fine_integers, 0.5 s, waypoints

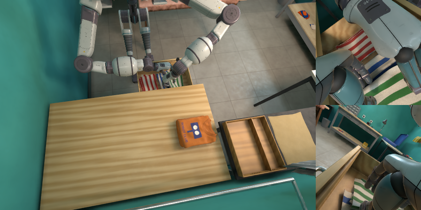R 432 230 715, 0 33 -94, 0 94 33, 33, tips 21 31 153, 30 85 155, 6 85 155. L 543 233 717, 0 34 -94, 0 94 34, 33, tips 21 -31 153, 30 -85 154, 5 -85 154. Base. Camera 1108 -4 1814, -32 8 -94, 16 99 3
43210,22975,71484,-35,30959,5215,3324,2144,3124,15342,2969,8504,15478,587,8473,15460,54299,23315,71676,66,-30903,-5493,3311,2123,-3138,15303,2970,-8514,15435,540,-8464,15402,0,0,0

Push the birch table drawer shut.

43180,22296,72356,-36,31087,4209,3495,2185,3091,15348,2968,8617,15466,607,8500,15534,54286,22599,72577,83,-31101,-4467,3469,2132,-3062,15308,2932,-8589,15477,535,-8582,15393,0,-3,-1
